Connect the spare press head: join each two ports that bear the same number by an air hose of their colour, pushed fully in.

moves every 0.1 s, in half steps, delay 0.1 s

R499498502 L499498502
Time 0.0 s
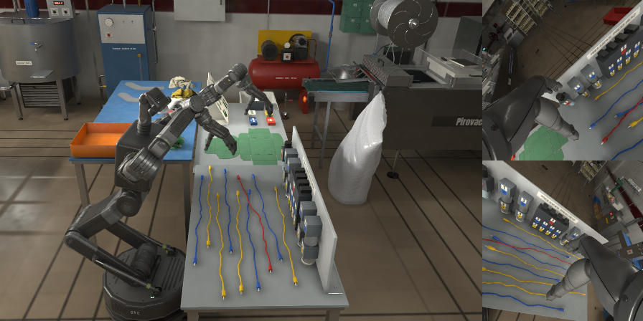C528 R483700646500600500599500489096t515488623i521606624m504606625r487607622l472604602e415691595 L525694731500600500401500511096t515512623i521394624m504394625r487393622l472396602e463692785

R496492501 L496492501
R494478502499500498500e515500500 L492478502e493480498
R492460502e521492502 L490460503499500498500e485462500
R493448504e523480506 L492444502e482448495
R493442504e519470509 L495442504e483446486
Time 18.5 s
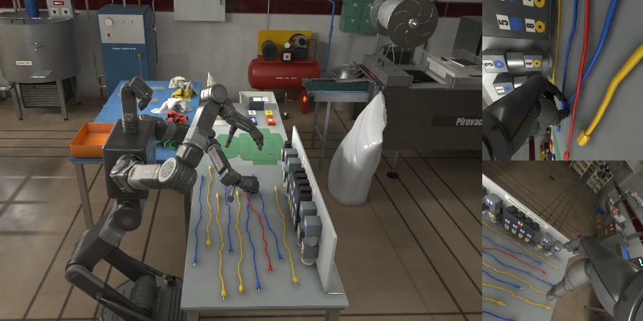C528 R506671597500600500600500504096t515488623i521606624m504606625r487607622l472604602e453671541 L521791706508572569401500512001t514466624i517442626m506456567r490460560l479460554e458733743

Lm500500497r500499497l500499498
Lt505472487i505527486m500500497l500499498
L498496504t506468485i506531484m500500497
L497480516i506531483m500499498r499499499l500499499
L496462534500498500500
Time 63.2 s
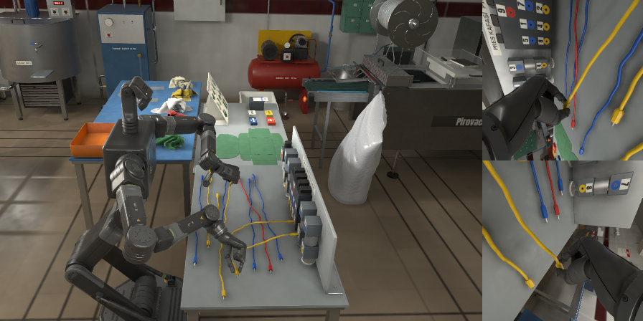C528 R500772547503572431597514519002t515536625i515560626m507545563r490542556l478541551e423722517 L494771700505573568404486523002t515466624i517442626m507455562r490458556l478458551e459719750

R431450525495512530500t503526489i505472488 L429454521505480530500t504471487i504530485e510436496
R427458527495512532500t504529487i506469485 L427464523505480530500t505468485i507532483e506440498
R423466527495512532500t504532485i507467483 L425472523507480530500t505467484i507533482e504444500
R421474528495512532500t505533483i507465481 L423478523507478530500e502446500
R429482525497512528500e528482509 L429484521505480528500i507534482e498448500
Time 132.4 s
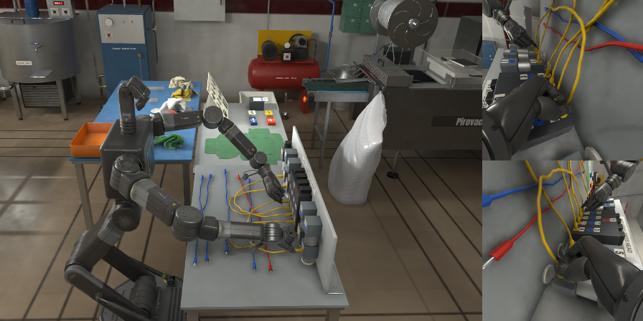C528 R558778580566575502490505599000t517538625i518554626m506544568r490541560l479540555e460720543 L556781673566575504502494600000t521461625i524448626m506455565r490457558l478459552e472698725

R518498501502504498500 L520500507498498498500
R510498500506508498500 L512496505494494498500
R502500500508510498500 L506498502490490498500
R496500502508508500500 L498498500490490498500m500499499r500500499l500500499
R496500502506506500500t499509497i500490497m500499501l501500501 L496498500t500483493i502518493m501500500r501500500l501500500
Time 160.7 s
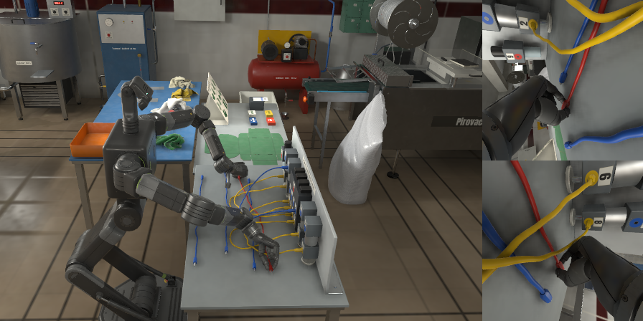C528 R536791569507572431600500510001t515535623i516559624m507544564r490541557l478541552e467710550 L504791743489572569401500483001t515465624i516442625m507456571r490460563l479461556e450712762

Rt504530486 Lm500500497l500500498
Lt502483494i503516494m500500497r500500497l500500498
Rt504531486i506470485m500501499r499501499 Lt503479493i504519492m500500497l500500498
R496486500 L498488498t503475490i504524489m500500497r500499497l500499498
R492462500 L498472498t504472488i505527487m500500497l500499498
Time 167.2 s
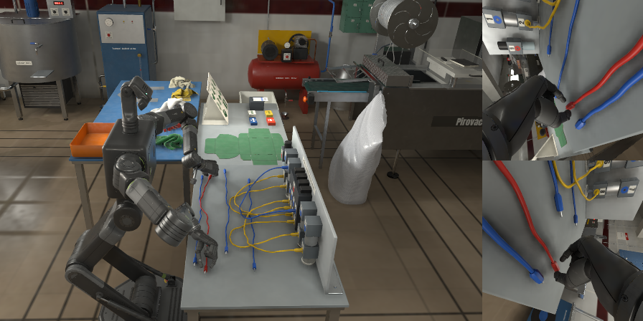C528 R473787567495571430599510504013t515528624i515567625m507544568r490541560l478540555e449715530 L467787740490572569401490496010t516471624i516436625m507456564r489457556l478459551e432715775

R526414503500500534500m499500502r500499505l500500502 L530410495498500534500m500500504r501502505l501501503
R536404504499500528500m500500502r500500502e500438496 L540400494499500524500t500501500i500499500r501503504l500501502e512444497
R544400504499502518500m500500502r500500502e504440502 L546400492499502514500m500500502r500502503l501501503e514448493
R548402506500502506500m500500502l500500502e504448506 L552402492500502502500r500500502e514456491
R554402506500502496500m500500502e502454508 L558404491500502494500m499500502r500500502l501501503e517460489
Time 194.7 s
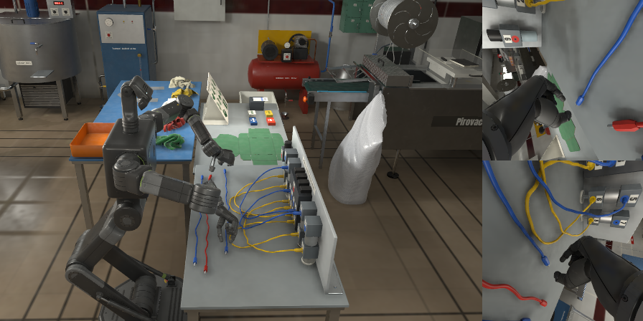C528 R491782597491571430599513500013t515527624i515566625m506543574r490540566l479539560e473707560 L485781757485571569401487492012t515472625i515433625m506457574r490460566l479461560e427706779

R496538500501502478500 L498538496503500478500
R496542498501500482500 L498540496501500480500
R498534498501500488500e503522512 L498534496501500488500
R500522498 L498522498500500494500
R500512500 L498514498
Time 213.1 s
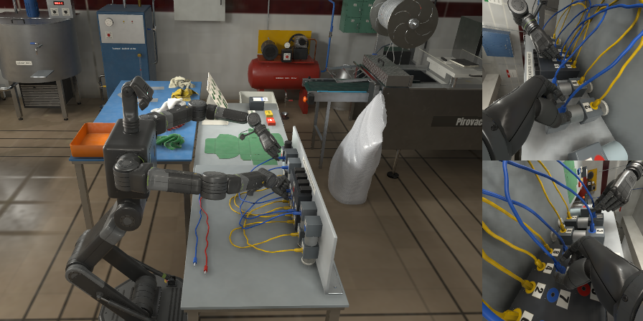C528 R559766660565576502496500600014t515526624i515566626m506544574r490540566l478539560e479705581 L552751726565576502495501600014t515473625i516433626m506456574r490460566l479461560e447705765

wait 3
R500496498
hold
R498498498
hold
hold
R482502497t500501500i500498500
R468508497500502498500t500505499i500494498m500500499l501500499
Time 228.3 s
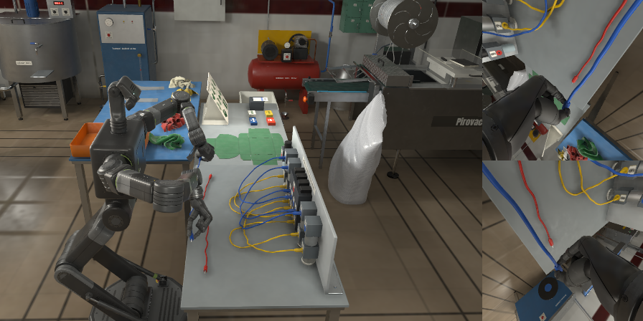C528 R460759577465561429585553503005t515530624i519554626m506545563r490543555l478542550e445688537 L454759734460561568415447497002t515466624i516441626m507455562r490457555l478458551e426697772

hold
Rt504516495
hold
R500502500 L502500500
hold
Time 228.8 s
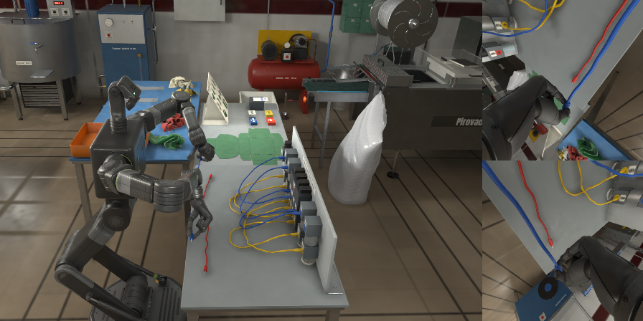C528 R460759577465561429585553503005t516531625i519554626m506545563r490543555l478542550e445688538 L454759734460561568415447497002t515465624i516441626m507455563r490457555l478458551e426697772

hold
hold
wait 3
Rt504516495
B501500500
B509499500
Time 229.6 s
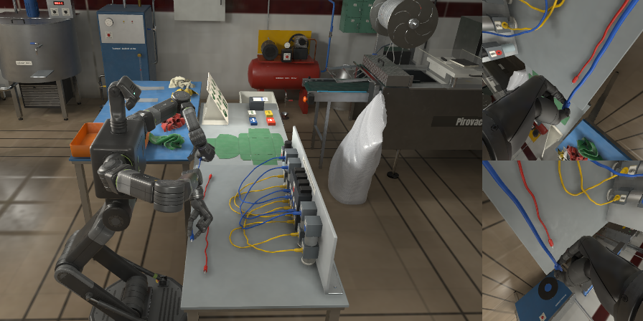C528 R460760577465561429585553503005t516530625i519554626m506545563r490543555l478542550e446688538 L455760734460561568415447497002t515465624i516441626m507455563r490457555l478458551e427697772

B520496500
B528495500
B524496499
B512498499
hold
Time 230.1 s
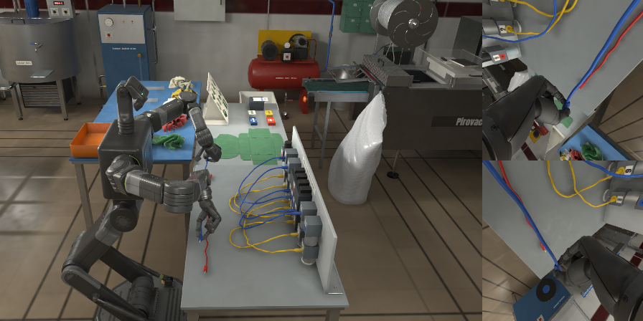C528 R471760576464561429585553503005t517530625i519554626m506545563r490543555l478542550e455688537 L465760733459561568415447497002t515465624i516441626m507455563r490457555l478458551e436697770

hold
hold
hold
hold
hold
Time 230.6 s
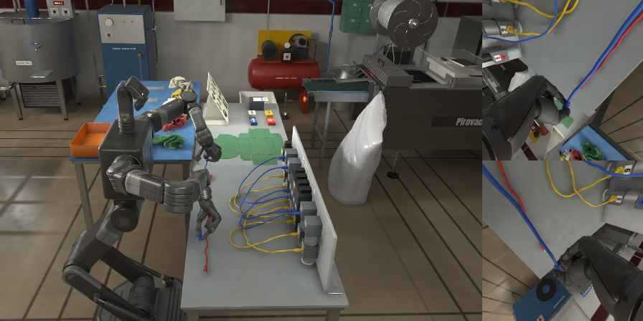C528 R469759576465561429585553503005t517530625i519554626m506545563r490543555l478542550e455688536 L464759733460561568415448497002t515465624i516441626m507455563r490457555l478458551e436697770

L500500500
hold
hold
hold
hold
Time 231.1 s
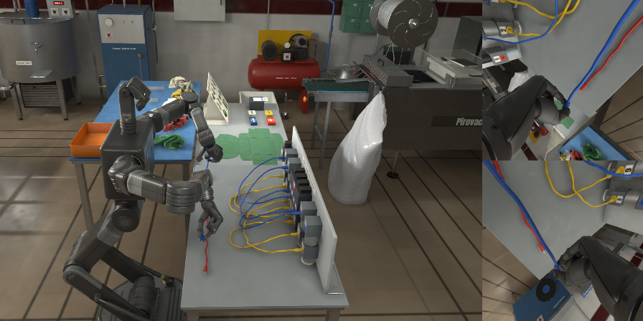C528 R470760576464561429585553503005t517530625i519554626m506545563r490543555l478542550e455688536 L465760733460561568415447497002t515465624i516441626m507455563r490457555l478458551e437697770

hold
hold
hold
hold
hold
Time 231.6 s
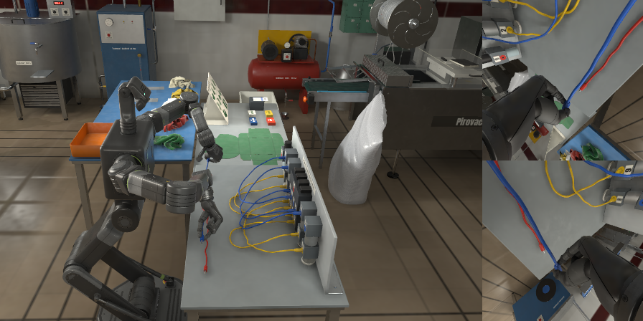C528 R470760576464561429585553503005t517530625i519554626m506545563r490543555l478542550e455688536 L465760733460561568415447497002t515465624i516441626m507455563r490457555l478458551e437697770

R514490501502494496500 L515490485498508496500
R530482501506484490500 L531482467494516490500
R548474502509476484500 L550474448493524486500
R560470503511470482500 L563470437491530482500
R566468503511468482500 L569468433489534480500
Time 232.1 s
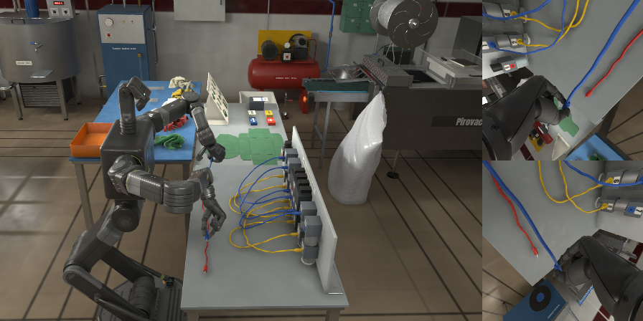C528 R478756576478566428587546515005t517530625i519554626m506545563r490543555l478542550e452687533 L473756726472566570412453509002t515465624i516441626m507455563r490457555l478458551e442695766

R568466503513466481500t504516495 L569468431489534480500
R564468503513466481500e463496470 L569470433489534481500t503481493i504519492e527484475
R564468503513464481500t504517494i501481491e461496470 L569472431489536481500t502483494i503517493e527486475
R564472501511464482500t502521493i502477489 L567476433489536481500t503481493i503519492e521490479
R566472503513464483500t501524491i503475487 L567478431489536481500t503478491i502522490
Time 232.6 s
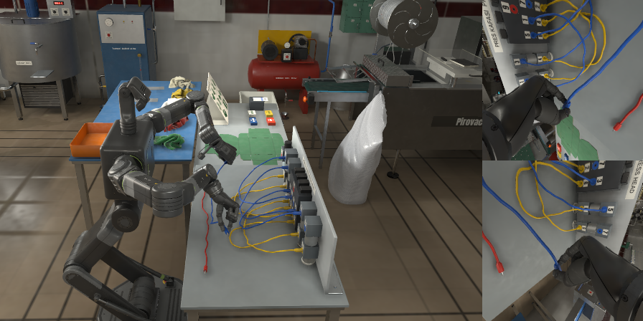C528 R496749577510574434584530545005t520530625i517554626m506545563r490543555l478542550e443686526 L492750708505574567413470540002t515465624i517441626m507455563r490457555l478458551e449692760

R564474503513464485500t500528489i505474487 L567482431489536483500t504475490i504525489
R562474501513464485500t500531487i506471484 L567484431489536483500t504472488i505528487
R562478501511464486500t501534485i507469482 L565488431489538485500t504469486i505531484
R562480501511462486500t500533486i507468482 L565492431489538485500t505468484i507532483
R560482503511462488500 L563496429489540487500e519506477
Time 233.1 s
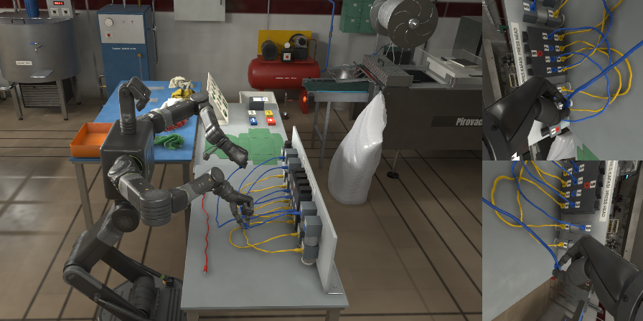C528 R512744578535577447571515569004t520531624i516553625m506545563r490543555l478542550e437689522 L509746691532577555425484565002t515465624i516442625m507455563r490457555l478458551e453693755

R558486501510462490500 L563502429490540490500
R558488503508460492500 L561508429490540492500
R554494500508460494500 L557518428492540494500
R552498502506460496500t499533485i507468481 L553528428492540498500
R550502502504460498500 L551534428494542500500
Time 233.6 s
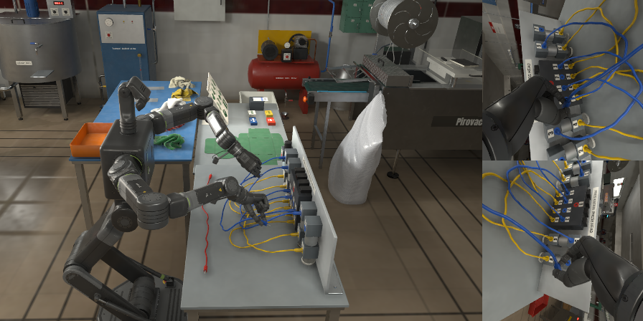C528 R528741579555577469544505590004t520531624i516553625m506545563r490543555l478542550e436691520 L526747672554577535451495587001t515464624i516441626m507455563r490457555l478458551e459696748

R550506502502460500500 L555540428496542500500
R554510500502460500500 L559544430496540500500
R562518503504460500500 L563550437496538500500
R570522503504462498500t498532486i507467481 L569550443496534500500
R564524505504470498500 L564544459496524500500t504469485
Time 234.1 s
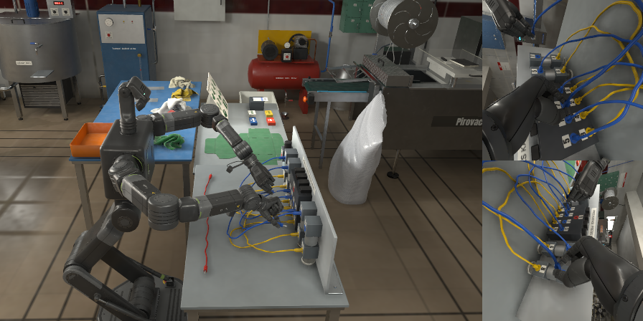C528 R545745579562578494509501600004t519531624i516554626m506545563r490543555l478542550e447698527 L543759651562578510487498599001t516464624i516441626m507455563r490457555l478458551e468702730

R554522506502480498500e554528546 L553534476496514500500
R536516506t499531487i507468482 L532522493498508500500
R518506505t499523492i505475488 L516512501
R506502502t498515496i503483493m500500499 L506504502t503474489i505528487m500500499
L502500500t502482494i504520492
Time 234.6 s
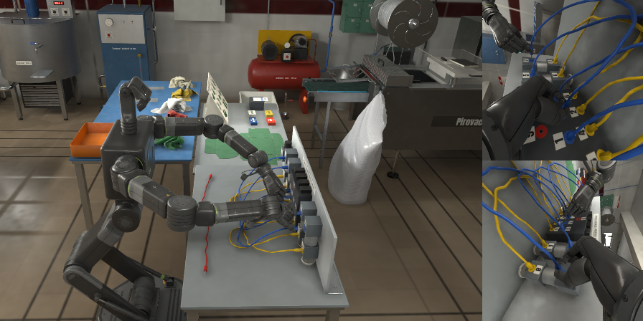C528 R556750581563578502497500600004t514531624i516554626m506545563r490543555l478542550e455702534 L553766646562578503496500600001t515464624i516441626m507455563r490457555l478458551e470710722

Rt502515496 L500498500t502486495i503516494
Rt504517495
hold
hold
R498496502
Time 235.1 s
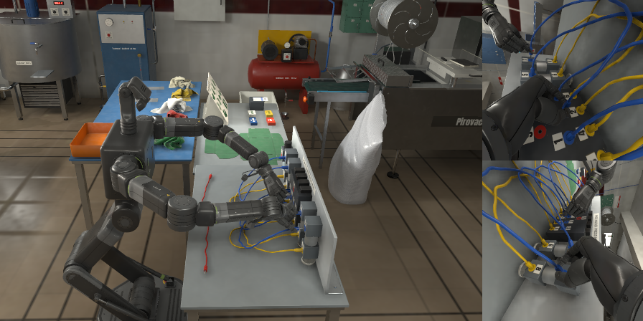C528 R556750580563578502497500600005t513530625i516553626m506545562r490543555l478542550e455702535 L554766646563578503496500600002t515465624i517441626m507455562r490457555l478458551e470710722

hold
Le500494498
L496494504
hold
L496496504
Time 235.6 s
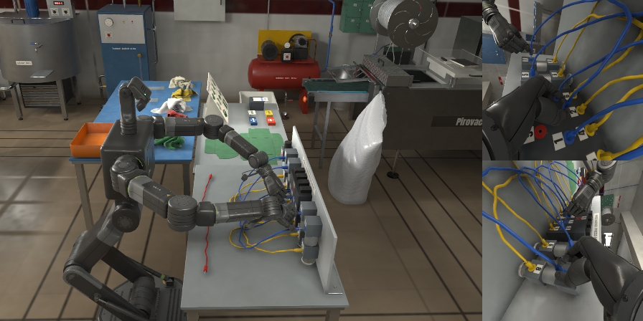C528 R556750580563578502497500600005t513530625i516553626m506545562r490543555l478542550e455703535 L554766646563578503496500600002t515465624i517441626m507455562r490457555l478458551e470709722

hold
hold
R498498506500510502500t505517495i503484493m500500501 L508500502500496498500
R500498510500518502500 L516500501500492498500
R501498512500520502500 L512500501500492498500
R506498510500516502500
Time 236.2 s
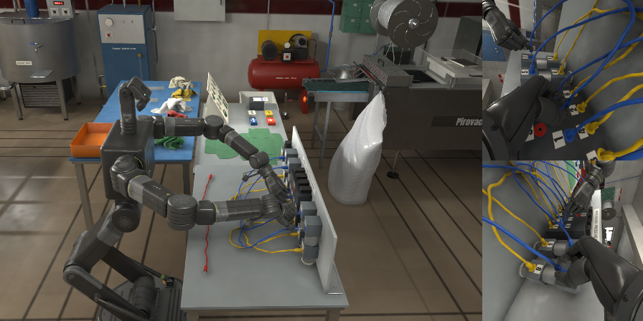C528 R556750581562579496506500600005t514530625i519553626m506545563r490543555l478542550e455701534 L556766646563577505493499600002t515465624i517441626m507455562r490457555l478458551e471709720

R510498508 L504496502
R510498504 L506496502
R510498502 L510498502
R510498500 L510498502500502500500
R510496500500498498500 L512496505500504498500
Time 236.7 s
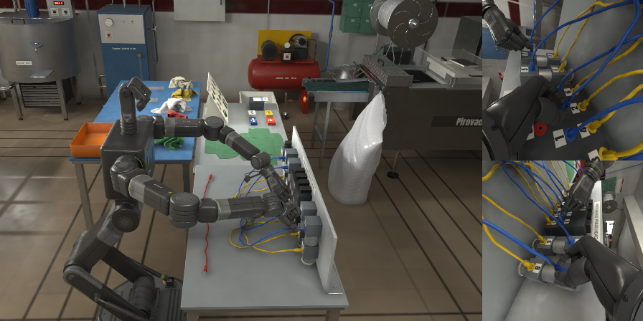C528 R559750582561579494510500600005t514530625i519553626m506545563r490543555l478542550e457701537 L558766646563577505492499600002t515465624i517441626m507455562r490457555l478458551e471710718

R512496501500496498500t505517495 L512496507500504498500
R514496501t505519494i501483492 L516498509t502484495i502518493m500500501
R516498501t505523492i502480490 L518500509498502500500t502480493i503521491
R514500501t504526491i502477489 L516500509t501477491i503524489
Rt504529489i504474487 L514500509500500498500t501474489i504527487
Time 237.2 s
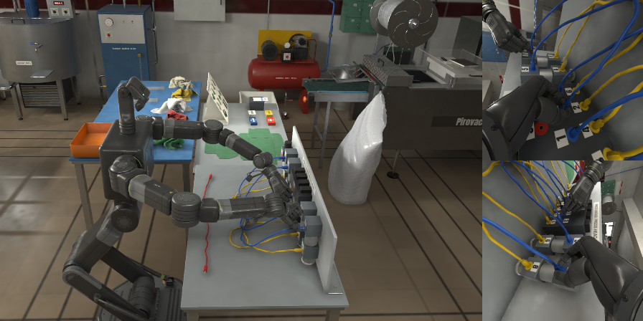C528 R561750582562579496508499600005t516530625i516553625m506545563r490543555l478542550e460702539 L560766647563577503496500600002t518465624i520442626m507455563r490457555l478458551e471714716

R508498498t505532487i506471485 Lt501471487i502530485
R506496498500500498500t505535484i507469482 Lt502468485i502532482
Li505532483
R506498498t505534485
Rt504533485
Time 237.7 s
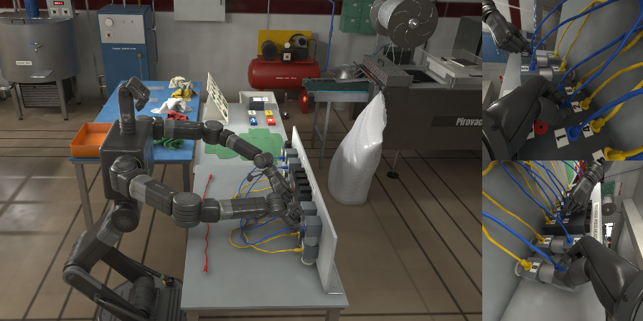C528 R562750582562579496507499600004t517531624i516553625m506545563r490543555l478542550e460703539 L560766646564577503496500600001t517465624i516442625m507455563r490457555l478458551e471714716

hold
R504498498t502518495i503483493 L504498506t501483494i502517493
R500498498500500500500t500500501i500499500 L498496504500500500500t500501500i500501500
R498498500t500499500i500501500 L496496502i500499500
Rt500499500i500502500 Lt500502500i500499500
Rt500499499i500502499 Lt500501500i500498500
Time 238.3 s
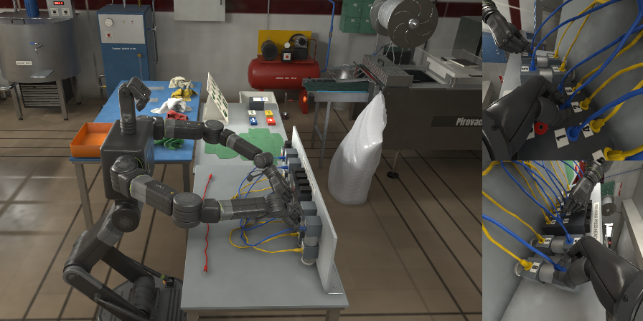C528 R562750582562579497507499600007t517528625i516555626m506545563r490543555l478542550e459703539 L560766646564577503496500600005t517467624i516440626m507455563r490457555l478458551e471713717

Rt500498499i499502499 Lt500502500i500498500
Rt500496499i499509499m500498503r500498504l500499503 Lt500503500i500497500
Rt499498500i499509500m500499504r500499503 Lm500500501r500500501l500500501
Rt499501500i499506500m500499507r500498507l501498506 Lt499502500m500502504r500501504l500502504
R496494504t499504500m500500504r500499504l500499503 Lm500503506r500503505l500501503
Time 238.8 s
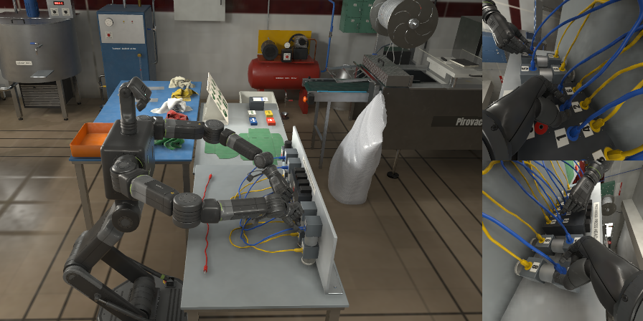C528 R562750582562579496507499600014t516525624i515564625m506544566r490542558l478541553e459702539 L560766646564577503496500600009t516470624i516436626m507455563r490457556l478458551e471713717

R494494504 Lm500501504r500502506l501502505
R494494504m500500502r500500502l501499503 Lt499500500m500500503r500501503
Rt500502500r500500502 Li499500500m500500502r500500502l500500503
Rt500502500m500500502r500500502 Lr500500502l500500503
Rm500500502r500500502l500500502 Lm499500502l500500502
Rm500500502 Lm499500502r500500502
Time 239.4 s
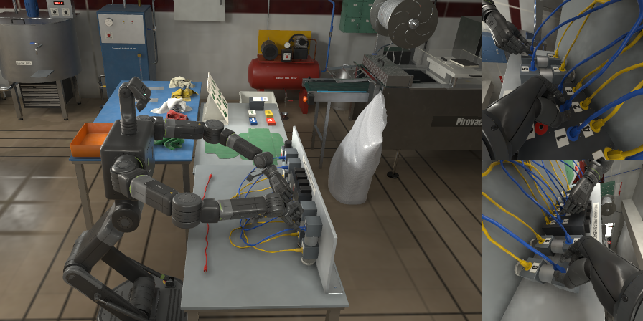C528 R561750582562579496507499600011t515529624i515565625m507544571r490541564l479539559e459702538 L560766646564577503496500600009t515470624i515436626m507457570r490460564l478460558e471713717

R488500499500496498500m500500502 L486500503r500500502l501500501
R474506497498490494500i500501500m500500503r500499501e485506481 L468504503500500498500i500502499m500499504r500500502
R468510495498486492500e481508477 L460504504500500496500t500499500m500500502e495478532
R472506495498484492500t501506499i501496499m499500500r500499500l500500499 L464502502500502496500m500500502e497478522
R484502497t501512497i502489497m500500497r500500497l501500497 L478502503m500500501
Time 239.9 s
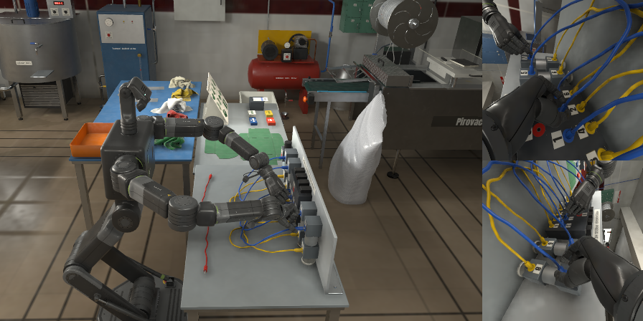C528 R556751581565576501499500600009t515530624i515565625m507543574r490540566l478539560e455703534 L554767647565576503496500600008t515470624i515437625m506457573r490460566l479460559e470709723

R492500500498494498500t501516495i502484495 L490502502t500499500
Rt499497501i499503501m500500501r500500501l500500501
R498496502500500500500t500501500i499503501m500500502r500500501l500500501 L498498502i500499500
Rt501507498i501496499m500500499r500501499l500501499 Lt499495500i500503500
R498496502t501514495i502488496m500500497r500500497
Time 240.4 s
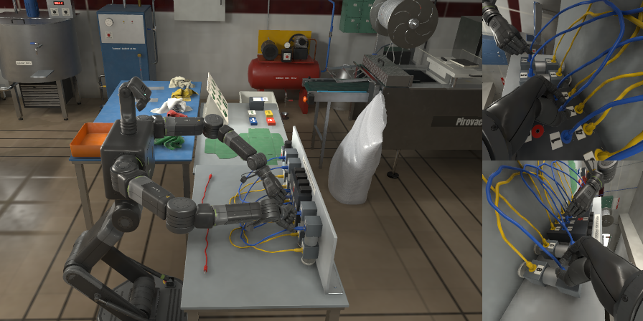C528 R556752581566575502496500600000t515536623i516560624m507543573r490540565l479539559e454704534 L553768647565576503497500600007t515469624i515437625m506457574r490460566l479460559e470709723

Rt501512496r500500497l501501497 Lt500495500
Rt500497501i499506502m500500503r500500503l500499503 Lt500495500i500504500
Rt500503500i500500501m500500502r500500502l500499502 Lt500496500
Rt501509497i501494498m500500499r500501499l500500499 Lt500496500i500504500
Rt502514495i502488495r500500497 Lt500495500i500504500
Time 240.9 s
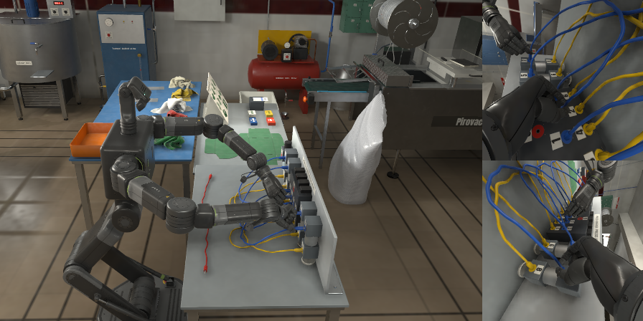C528 R556752581566575502497500600000t515539623i516557624m507543572r490540564l479539558e454704534 L553768647565576503497500600000t515462625i516442625m506457574r490460566l479460559e470709723

Ri502489496m500500497r500500497l501501497 Lt500495500i500505500
Rt500500501i500501501m500500503r500499503l500500503 Lt500493500i501506500
Rt500506499i500496499m500500501r500500502l500500502 Lt500495499i501507499
Rt501512496i501489496m500501498r500501499l500500499 Lt500491497i501507498
Rt501514494i502487495m500500497r500500497 Lt501483494i502515495m500500498r500500498l500500498
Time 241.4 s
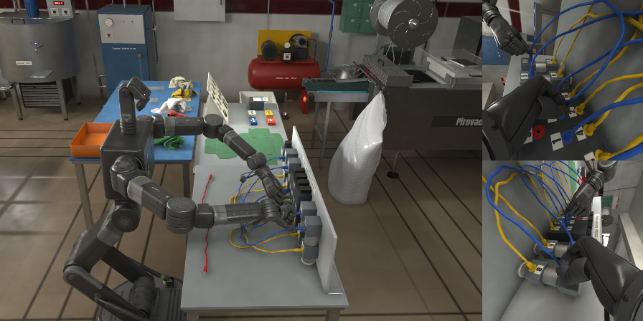C528 R556752581566575502497500600000t515539623i516557624m507543572r490540564l479539558e454704534 L553767646565576502497500600000t515462626i516444627m506457574r490460566l479460559e470709723

Rm500500497r500500497 Lt502476492i504520492m500500497r500500497
Rt501514495m500500497r500500497l501501498 Lt502476491i504521491m500500497l500500497
Rl501501498 Lm500500497r500500497
Rm500500497r499500497l500501498 Lm500500497r500500497l501500498
R500494502m500500497r499501497l500500498 L502498504m500500497l501499498
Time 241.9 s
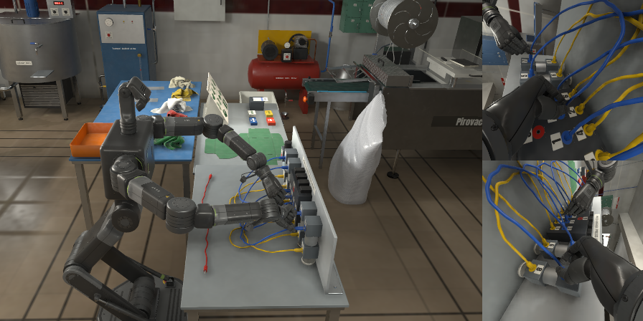C528 R556752581566575502497500600000t516540623i516557624m507544566r490541559l479541553e454704534 L553768646565576502497500600000t515460626i516445626m506457570r490460562l479460556e470709723

R504490502498498500500l500500498 L506494502500500498500m500500497r500500497l501499498
R512490503496496500500m500501498l500501498 L514492505502502498500m500500497l500500498
R522490501494494498500m500501498r500501499 L524490509506506498500i504521492m500500497r500499497l500500498
R528492499492494496500t501513495i502489496r500502499 L532492511506506496500m500500497l500500498
R536494500492494496500t500507498i500494498m499500500r500501500 L540494510506506496500m500500497
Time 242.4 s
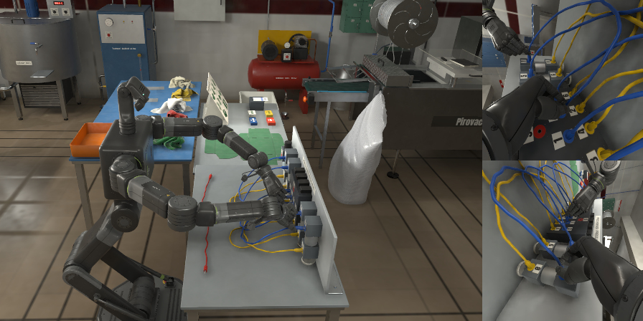C528 R557750581566575502492504600000t516540623i517557624m507545563r490542556l478542551e457704537 L554767647565576503500496600000t515461626i516446626m506457565r490459558l479460553e470711721

R536496500t499504499i499497499m500499502r500500502l501499502 L542496510504504496500t501483495i503515495m500499498r499499499l500499499
R534498501m500499504r500499503l501499503 L540498510t500487496i502510497m500499501r499499500l500499500
R532500501500500496500m500499504r500499503l501499503 Lm500500503r500499502l500500501
Rr500499502l500499502 Lm500500504l500501502
Ri501494499m500500502r500500502 Lr500500503l500501502
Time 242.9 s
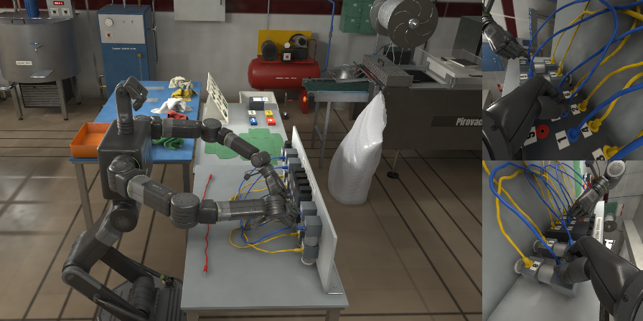C528 R559750581566575503490506599000t522539624i516560625m507544567r490542559l479541554e460704540 L556766646565576502503495600000t520459626i517445627m506456566r490458558l478459553e471713718

Rr500500501l500500501 Lm500500502
Ll501500501
hold
hold
R508504500504506500500 L516502509496494496500
